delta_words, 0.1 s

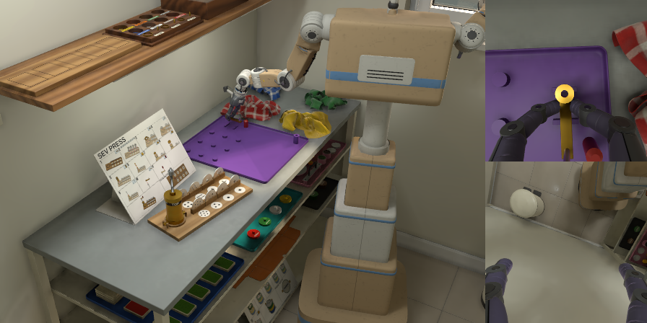R 995 868 2221, 0 100 0, -97 0 22, 126, tips 0 -74 146, 0 74 147. L -63 1231 2369, -30 94 18, 51 0 86, 7, tips 0 11 145, 0 -12 146. Base. Camera 1285, 0 53 85, 100 0 0

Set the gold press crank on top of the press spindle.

R right 0i500500500 L up 3 tipaway 0 close 7t500478487i500535479 B500500500
